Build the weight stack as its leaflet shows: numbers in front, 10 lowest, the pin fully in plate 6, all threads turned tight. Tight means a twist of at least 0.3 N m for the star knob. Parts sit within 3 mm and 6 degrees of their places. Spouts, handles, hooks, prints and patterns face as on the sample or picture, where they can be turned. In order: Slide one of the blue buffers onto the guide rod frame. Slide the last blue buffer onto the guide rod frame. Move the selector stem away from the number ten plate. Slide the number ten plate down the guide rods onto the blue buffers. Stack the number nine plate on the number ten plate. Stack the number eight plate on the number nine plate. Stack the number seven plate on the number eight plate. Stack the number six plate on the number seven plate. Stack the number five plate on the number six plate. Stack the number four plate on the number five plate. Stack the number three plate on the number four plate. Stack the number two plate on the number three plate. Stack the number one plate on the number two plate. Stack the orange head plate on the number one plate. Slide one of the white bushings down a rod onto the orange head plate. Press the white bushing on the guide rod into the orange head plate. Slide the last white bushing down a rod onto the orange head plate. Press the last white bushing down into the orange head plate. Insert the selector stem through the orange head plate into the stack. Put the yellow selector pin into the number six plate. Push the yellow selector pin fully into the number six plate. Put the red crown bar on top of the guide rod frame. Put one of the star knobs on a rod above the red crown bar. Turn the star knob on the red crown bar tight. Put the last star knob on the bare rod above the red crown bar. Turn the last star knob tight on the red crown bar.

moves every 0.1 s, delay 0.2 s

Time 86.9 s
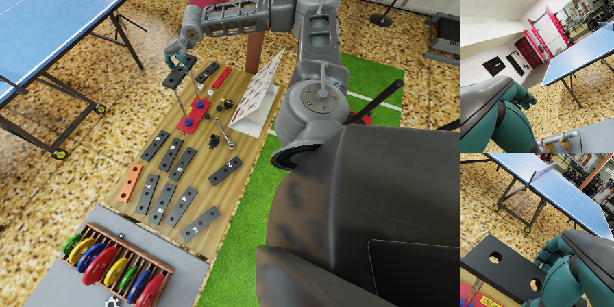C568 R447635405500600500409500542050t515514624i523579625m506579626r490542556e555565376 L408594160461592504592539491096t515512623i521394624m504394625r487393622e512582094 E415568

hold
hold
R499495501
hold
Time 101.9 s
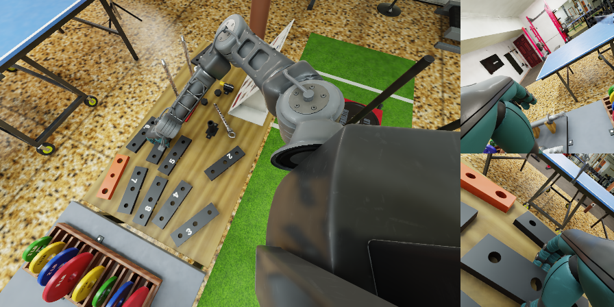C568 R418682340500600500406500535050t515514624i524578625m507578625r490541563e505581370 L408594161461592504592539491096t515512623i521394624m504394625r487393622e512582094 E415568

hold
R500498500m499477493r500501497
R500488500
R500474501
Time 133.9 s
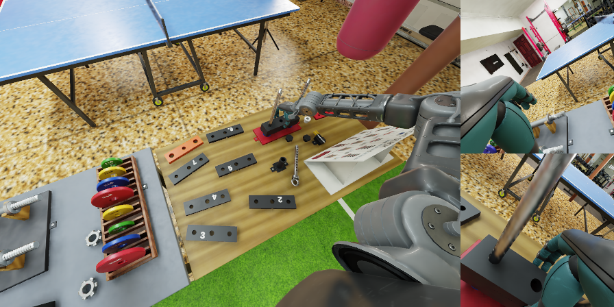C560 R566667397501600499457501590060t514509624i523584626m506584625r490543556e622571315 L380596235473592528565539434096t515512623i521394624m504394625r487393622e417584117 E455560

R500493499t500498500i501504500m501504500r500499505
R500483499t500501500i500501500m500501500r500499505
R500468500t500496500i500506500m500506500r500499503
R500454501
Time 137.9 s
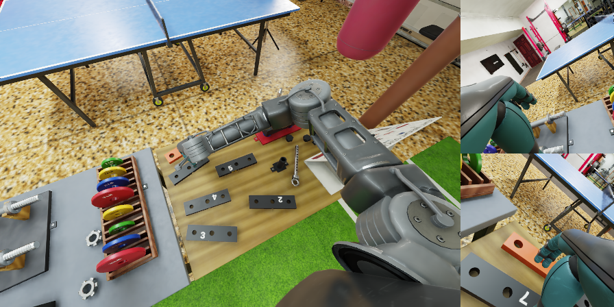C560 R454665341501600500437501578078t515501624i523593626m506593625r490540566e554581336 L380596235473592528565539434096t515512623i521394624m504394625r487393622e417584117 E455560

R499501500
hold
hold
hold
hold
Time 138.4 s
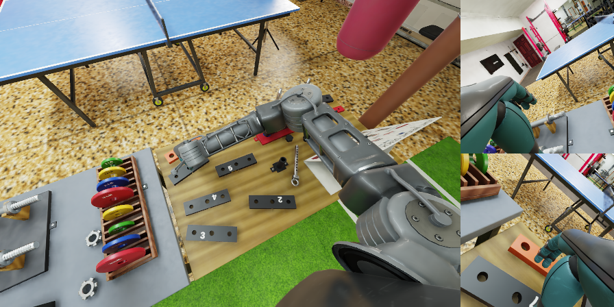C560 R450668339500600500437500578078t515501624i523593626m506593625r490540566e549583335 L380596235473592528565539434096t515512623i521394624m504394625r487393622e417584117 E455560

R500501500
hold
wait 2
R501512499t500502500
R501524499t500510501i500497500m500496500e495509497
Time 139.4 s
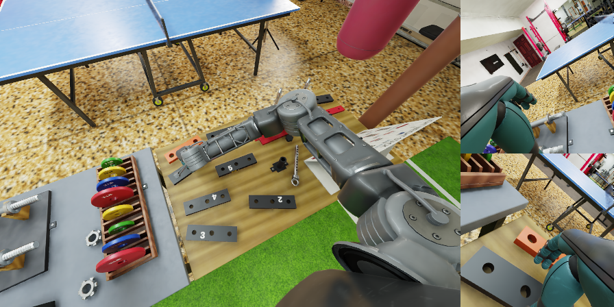C560 R451677339500600500437500578068t515507624i523590626m506590625r490540566e547586334 L380596235473592528565539434096t515512623i521394624m504394625r487393622e417584117 E455560

R500512500r500500501
R500506501t500490500
Rt500496500
Rm500501500
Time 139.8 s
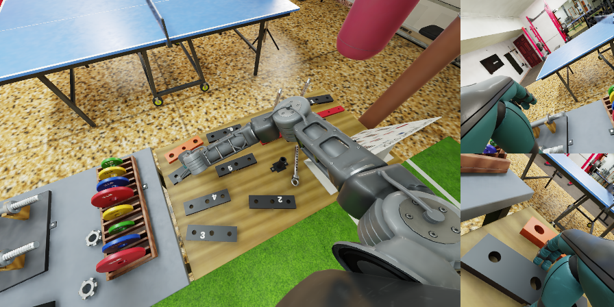C560 R451684339500600500437500578064t515509625i523588626m506587625r490540566e546591332 L380596235473592528565539434096t515512623i521394624m504394625r487393622e417584117 E455560

Rt500505500i500496500m500495500
hold
Ri500496500m500495500
R500500500500499500500t500504500i500496500m500495500
Rt500504500i500496500m500495500
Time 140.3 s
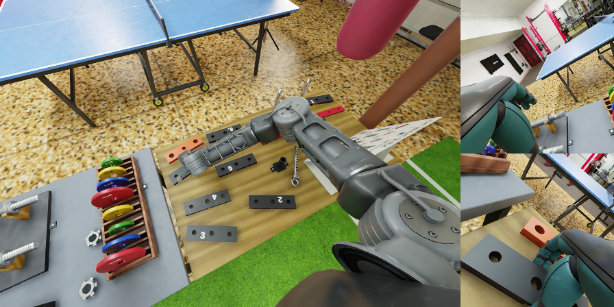C560 R451684339500600500437500578062t515508624i523586626m506585625r490540566e545591332 L380596235473592528565539434096t515512623i521394624m504394625r487393622e417584117 E455560

Rt500504500i500496500m500495500
Rt500504500i500495500m500501500
Rt500499500i500495500m500501500
Rt500507499i500497499m500496499
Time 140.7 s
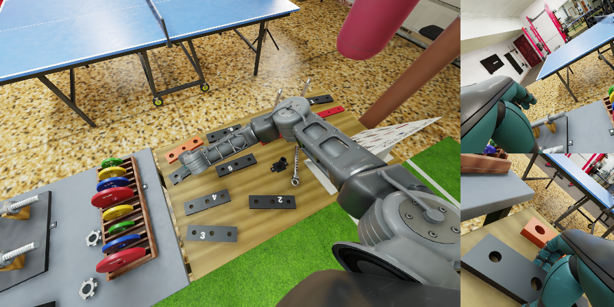C560 R451684339500600500436500577054t515512624i523581626m506581625r490540566e546591332 L380596235473592528565539434096t515512623i521394624m504394625r487393622e417584117 E455560

Rt501524496i499489498m500486497r500500497
Rt503539489i498481496m499480494
Rt504543487i498478496m499478494r500500497
R500500500t504543486i498476495m499477493r500500497
Rt504543486r500500497
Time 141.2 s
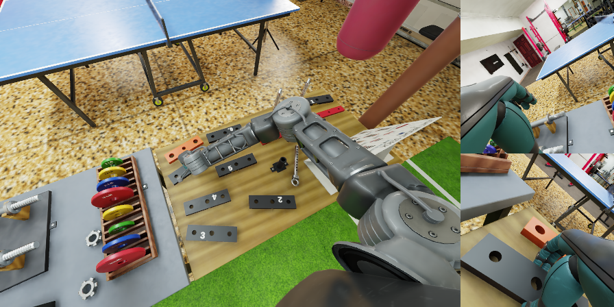C560 R451684339500600500436500577050t515515624i523580625m506580625r490540564e546591332 L380596235473592528565539434096t515512623i521394624m504394625r487393622e417584117 E455560

Rr500500497
Rr500501497
hold
R501498500t504544485r500501497
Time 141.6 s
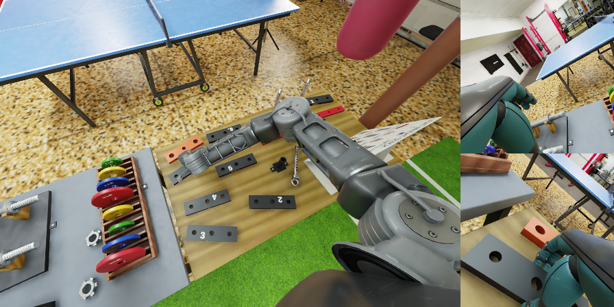C560 R451684339500600500436500577050t515515624i523579625m506579625r490540560e546591332 L380596235473592528565539434096t515512623i521394624m504394625r487393622e417584117 E455560

R501488500
R502475501
R505457505500501501500r500501499e515477510
R512446511e523470512
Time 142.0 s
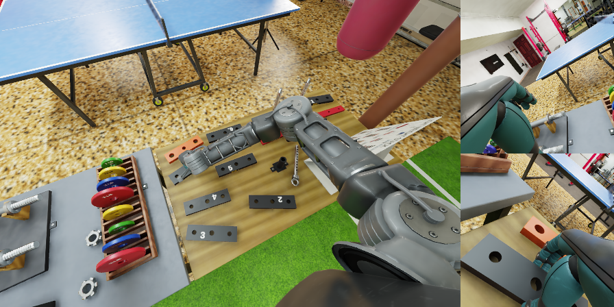C560 R452683339501600500436501577050t515515624i523579625m506579625r490541557e546590333 L380596235473592528565539434096t515512623i521394624m504394625r487393622e417584117 E455560

R522442516500502500500e534468512
R531447518500502500500e540473509
R536452519500502500500e544476506
R537455519500502500500e544479502
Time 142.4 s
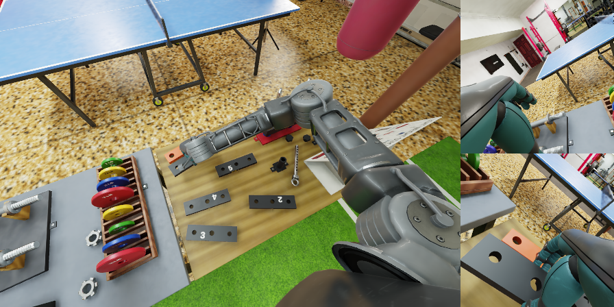C560 R456666342500600500437500578050t515514624i523579625m506579625r490542556e555581337 L380596235473592528565539434096t515512623i521394624m504394625r487393622e417584117 E455560

R537455520500503500500e544480499
R536456520500503500500e542480497
R536457521500503500500e542482494
R537456520
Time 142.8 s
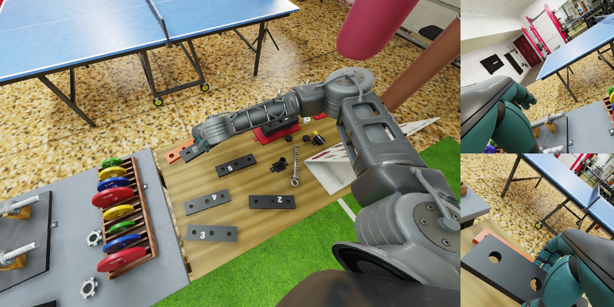C560 R471649349500600500440500580050t515514624i523579625m506579625r490542556e574573338 L380596235473592528564539434096t515512623i521394624m504394625r487393622e417585117 E455560

R537455521500502500500
R537457520500503500500
R537456520500503500500
R537456520500503500500
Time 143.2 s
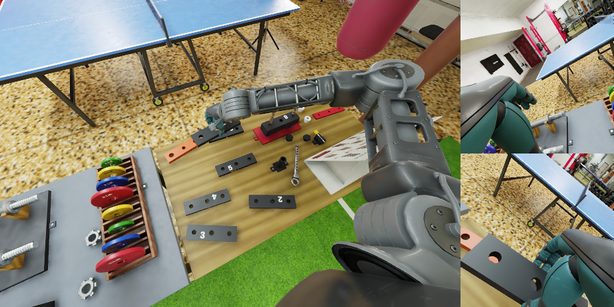C560 R489630358500600500443500582050t515514625i523579625m506579625r490542556e591566334 L380595235473592528565539434096t515512623i521394624m504394625r487393622e417584117 E455560

R538457521500503499500
R538458521500503500500
R540460522500502500500
R542464523500502500500
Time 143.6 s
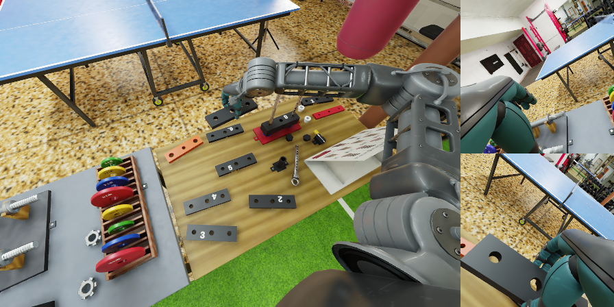C560 R504613366500600500447500585050t515514625i523579625m506579625r490542556e606564328 L380595235473592528565539434096t515512623i521394624m504394625r487393622e417584117 E455560

R545469524500503499500
R547474525500503500500
R549479526500503500500
R550484527500503500500
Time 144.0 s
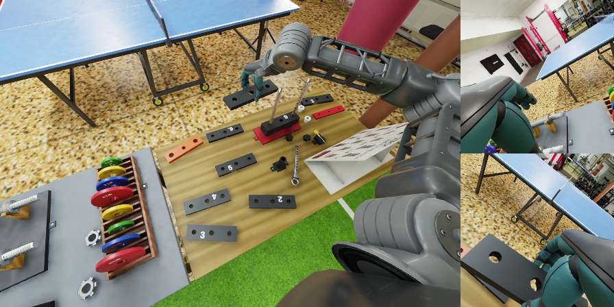C560 R522601375500600500450500587050t515514625i523579625m506579625r490542556e617565320 L380595235473592528565539434096t515512623i521394624m504394625r487393622e417584117 E455560

R551489527500503500500
R552493527500503500500
R552496527500503500500e512507485
R550497527501503499500e509507488
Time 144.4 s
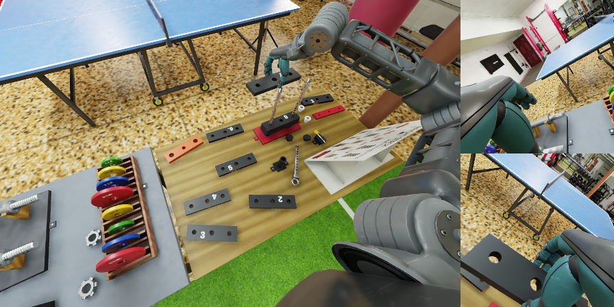C560 R540596384499600499453500588050t515514625i523579625m506579625r490542556e625567312 L380595235473592528565539434096t515512623i521394624m504394625r487393622e417584117 E455560

R544499524e507506491
R535502519500502500500e505504493
R522509512
R511511507
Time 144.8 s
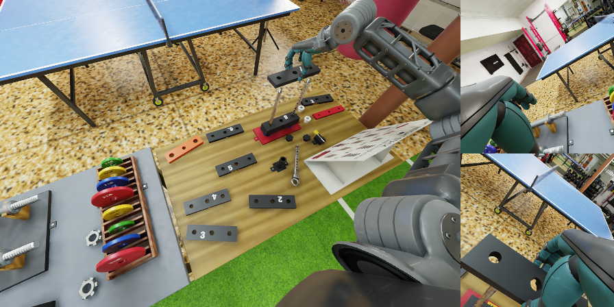C560 R562597395500600500456500590050t515514624i523579625m506579625r490542556e630570307 L380595235473592528565539434096t515512623i521394624m504394625r487393622e417584117 E455560

R503508503
hold
R500496501
hold
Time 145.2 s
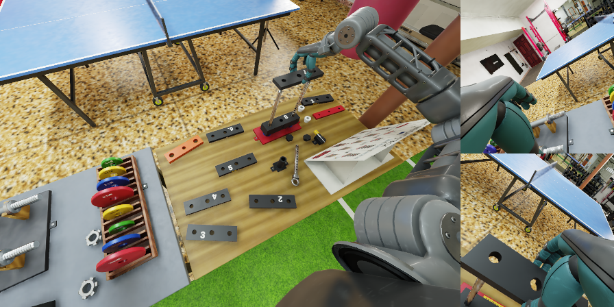C560 R566602397500600499457501590050t515514624i523579625m506579625r490542556e631571305 L380595235473592528565539434096t515512623i521394624m504394625r487393622e417584117 E455560

hold
hold
R500495502
hold
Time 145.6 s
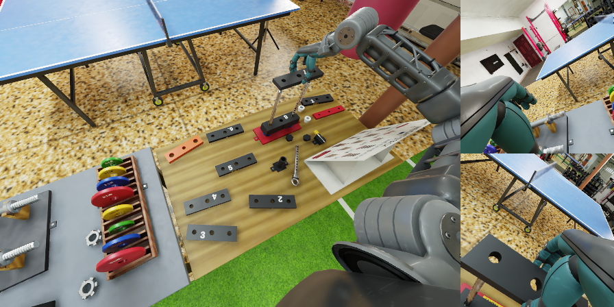C560 R566602397500600499457500591050t515514624i523579625m506579625r490542556e631571305 L380595235473592528565539434096t515512623i521394624m504394625r487393622e417584117 E455560

hold
hold
R500497501
R500499501
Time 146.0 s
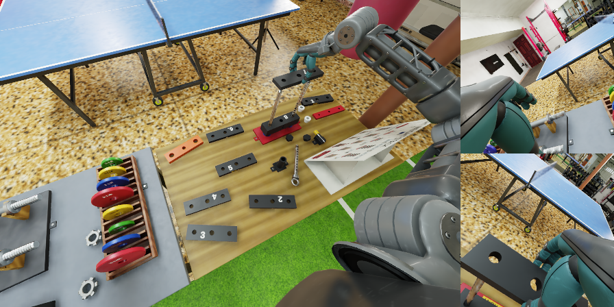C560 R566602397500600499457501591050t515514624i523579625m506579625r490542556e631571305 L380595235473592528565539434096t515512623i521394624m504394625r487393622e417584117 E455560

R500501501500500499500
R500502501
R499502501
R500502501499499500500
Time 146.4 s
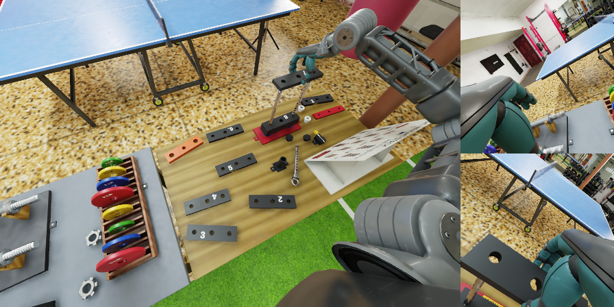C560 R566603397500600499458501591050t515514624i523579625m506579625r490542556e631571305 L380595235473592528565539434096t515512623i521394624m504394625r487393622e417584117 E455560

R500502501
R500502502500500499500
R500502502500500499500
R500502501
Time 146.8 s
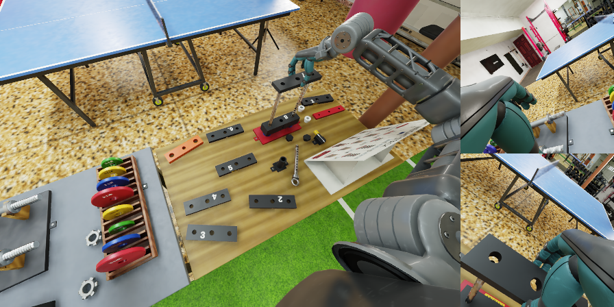C560 R566606397501600498457502590050t515514624i523579625m506579625r490542556e631571305 L380595235473592528565539434096t515512623i521394624m504394625r487393622e417584117 E455560

R500502501
R500502501
R500502501
R500502501
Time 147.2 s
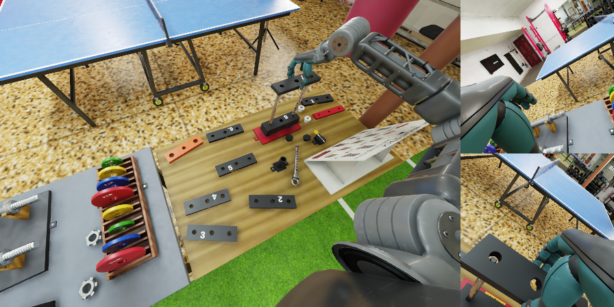C560 R566608397502600498457502590050t515514624i523579625m506579625r490542556e631571305 L380595235473592528565539434096t515512623i521394624m504394625r487393622e417584117 E455560

R500502501
R500502501
R500502501
R500501502
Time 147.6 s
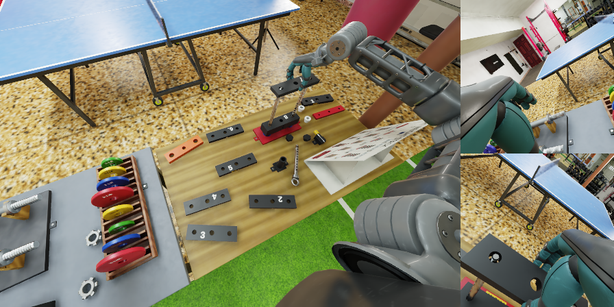C560 R566611397502600498457502590050t515514624i523579625m506579625r490542556e631571305 L380595235473592528565539434096t515512623i521394624m504394625r487393622e417584117 E455560

R500499502
hold
hold
R500507501
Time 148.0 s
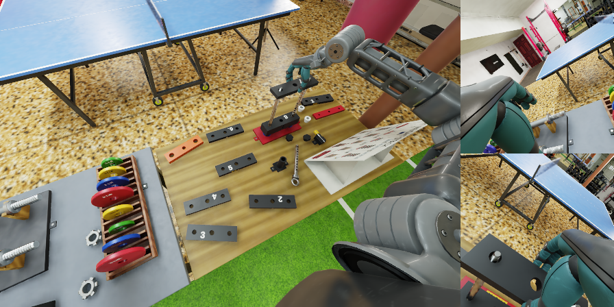C560 R566613397501600498457502590050t515514624i523579625m506579625r490542556e631570305 L380595235473592528565539434096t515512623i521394624m504394625r487393622e417584117 E455560

R500520501
R501536501
R501544501e498503502
R501551501e496503505
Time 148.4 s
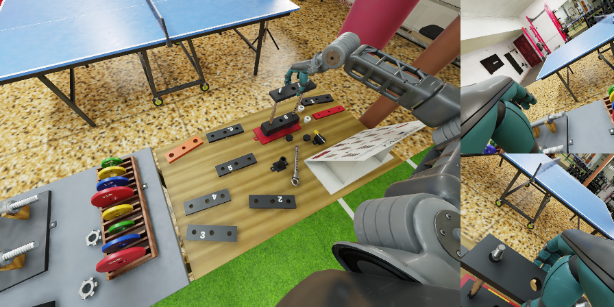C560 R566617397502600498457502590050t515514625i523579625m506579625r490542556e631570305 L380595235473592528565539434096t515512623i521394624m504394625r487393622e417584117 E455560

R499552501e494501508
R500553501e493499509
R500550501
R500543501
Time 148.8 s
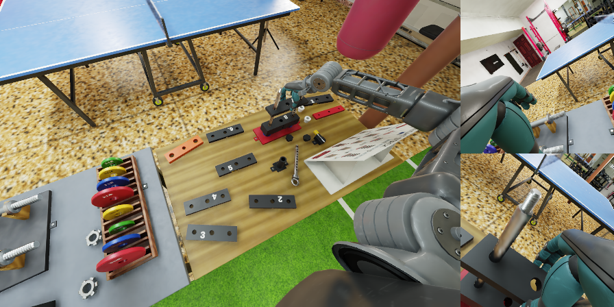C560 R566638397502600498457503590050t515514625i523579625m506579625r490542556e630571306 L380596235473592528565539434096t515512623i521394624m504394625r487393622e417584117 E455560

R500535501
R500523502
R500513501
R500506501
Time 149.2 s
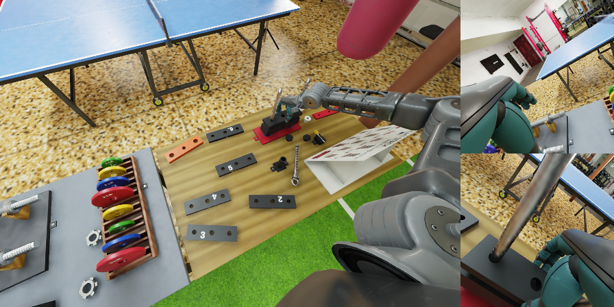C560 R566658397502600498457502590050t515514625i523579625m506579625r490542556e626570311 L380596235473592528565539434096t515512623i521394624m504394625r487393622e417584117 E455560

R501505501
hold
hold
hold
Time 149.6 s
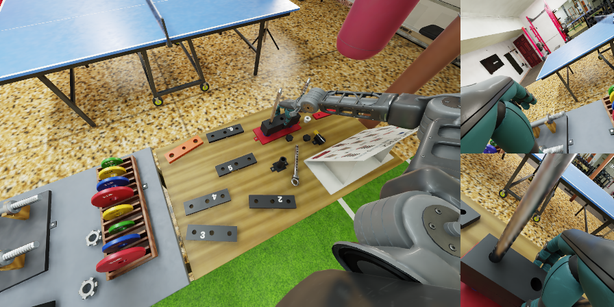C560 R566663397501600498457502590050t515514625i523579625m506579625r490542556e624570313 L380596235473592528565539434096t515512623i521394624m504394625r487393622e417584117 E455560

R500497500500500500500
hold
hold
hold
R500497501
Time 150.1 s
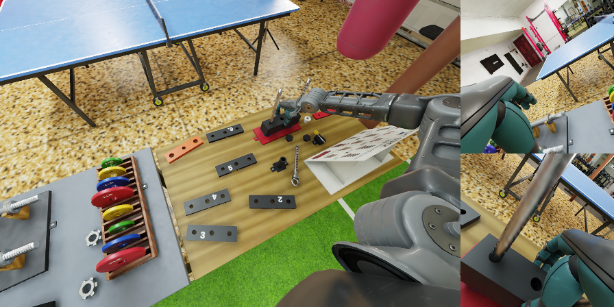C560 R566663397501600498456502590050t515514625i523579625m506579625r490542556e624570313 L380596235473592528565539434096t515512623i521394624m504394625r487393622e417584117 E455560

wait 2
Rt503544485i499478496r500501500
Rt502543486i499479496m500479494
R500500501t501522496i499490499m500490498
Rt500499500i499500500m499500500r500499500
Rt500498500i499502500m499502500
Rt500496500i500504500m500504500
Rt501492499i500509500m500509500r500499503
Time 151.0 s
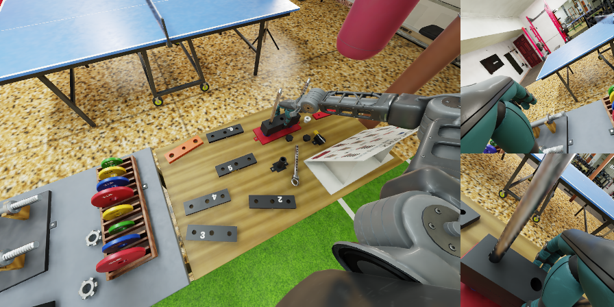C560 R566663397501600499457502590051t514513625i523579625m506579625r490543556e624570313 L380596235473592528565539434096t515512623i521394624m504394625r487393622e417584117 E455560

Rt501494499i501507500m501506500r500499505
Rt500498500i501501500m501501500r500499505
Rt500502501r500499506
Rt500503501m500498500r500499505
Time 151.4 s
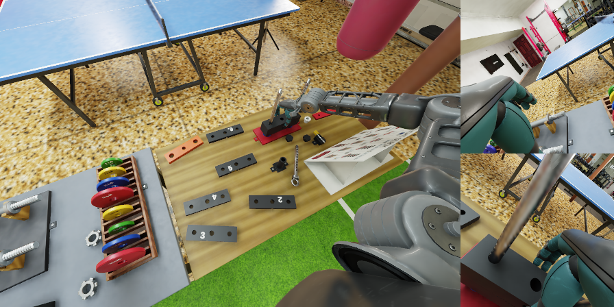C560 R566663397501600499457502590066t515506624i523587625m506587625r490541559e624570313 L380596235473592528565539434096t515512623i521394624m504394625r487393622e417584117 E455560

Rt500499500i500502500m500502500
R500493500t500496500i500505500m500505500
R500483500t500498500i500502500m500503500r500500501
R500469501t500495500i500506500m500506500
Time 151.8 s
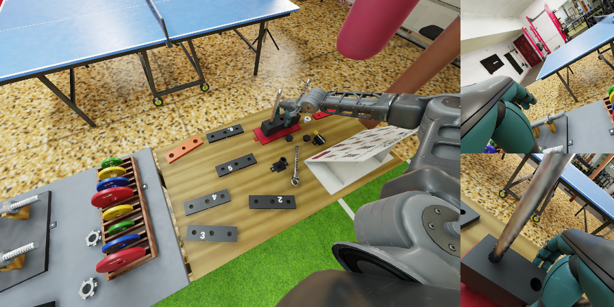C560 R566663397501600499457502590063t515507625i524585625m506585625r490540565e624570313 L380596235473592528565539434096t515512623i521394624m504394625r487393622e417584117 E455560

R500456501
R500447500
R500444500
R500443500500501500500e508503489
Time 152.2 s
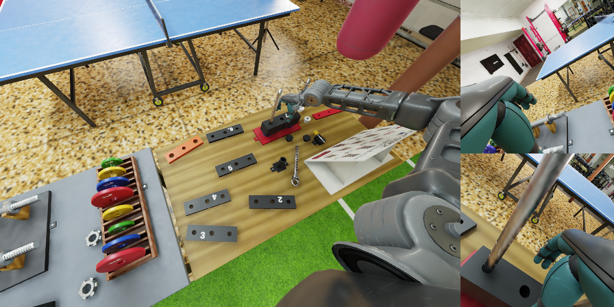C560 R566655397501600499457502590073t515503625i524591626m507591626r490540566e627570309 L380596235473592528565539434096t515512623i521394624m504394625r487393622e417584117 E455560

R500443500e505504493
R499443500500501500500e503502496
R497444500e500500500
R490446499500501500500
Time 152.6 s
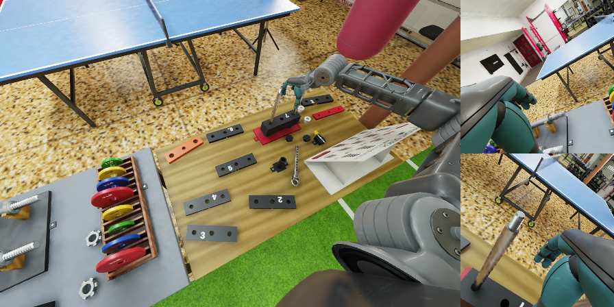C560 R566632397501600499457501590077t515501625i524593626m507593626r490540566e631571304 L380596235473592528565539434096t515512623i521394624m504394625r487393622e417584117 E455560

R480448498
R466458497500501500500
R455470497500501500500
R448484496500501500500
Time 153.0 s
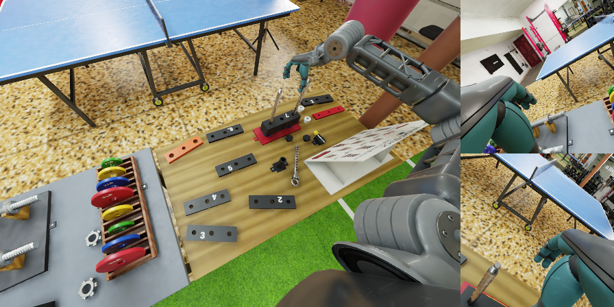C560 R564609397501600499458501591077t515501625i524593626m507593626r490540566e630570306 L380596235473592528565539434096t515512623i521394624m504394625r487393622e417584117 E455560

R445495496500501500500
R444505495500501500500
R446514495
R450524496500501500500
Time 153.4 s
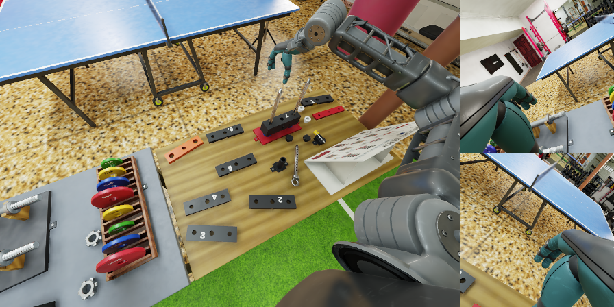C560 R545598396501600499460501592077t515501625i524593626m507593625r490540566e621566316 L380596235473592528565539434096t515512623i521394624m504394625r487393622e417584117 E455560

R455532497
R462541497
R470547497500501501500e480503511
R475551497e481504510
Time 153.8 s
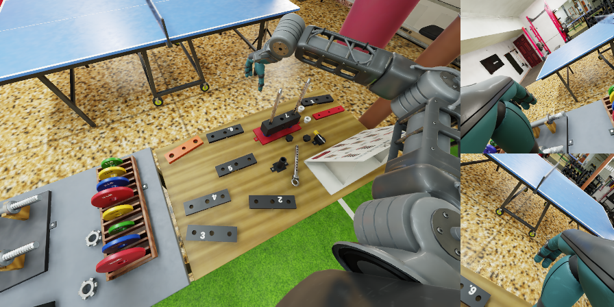C560 R522607394501600499461501592077t515501625i524593626m507593625r490540566e610564325 L380596235473592528565539434096t515512623i521394624m504394625r487393622e417584117 E455560

R477552498501501501500e480505510
R478553498e477507511
R478552498
R478552498500501500500
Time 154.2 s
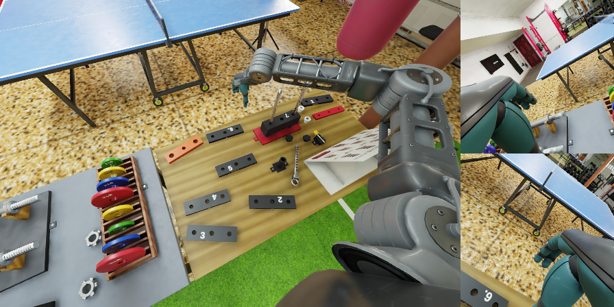C560 R512625393501600499462501592077t515501625i524593626m507593625r490540566e601566330 L380596235473592528565539434096t515512623i521394624m504394625r487393622e417584117 E455560

R478552498
R479551498501501500500
R480549499
R483542499e472514505
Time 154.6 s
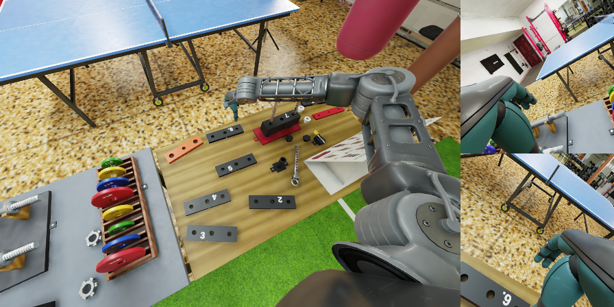C560 R501649392500600499463501593077t515501625i524593626m507593625r490540566e590571334 L380596235473592528565539434096t515512623i521394624m504394625r487393622e417584117 E455560

R487531499
R492518500
hold
hold
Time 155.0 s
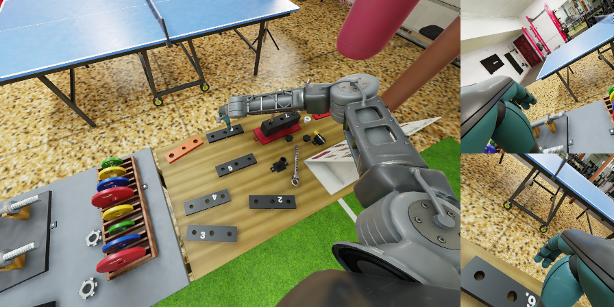C560 R494666392501600500464500593077t515501625i524593626m507593625r490540566e579577337 L380596235473592528565539434096t515512623i521394624m504394625r487393622e417584117 E455560

R500499500
hold
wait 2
R500500499
hold
